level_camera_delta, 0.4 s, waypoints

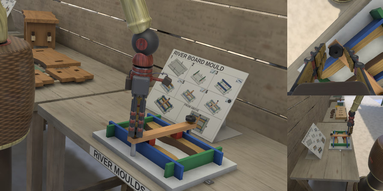R 28 500 1150, 0 100 0, 2 0 100, 48. Base. Camera 1464, 3 32 95, 99 -10 0

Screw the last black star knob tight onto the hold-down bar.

R500501501500432500500 B500500500
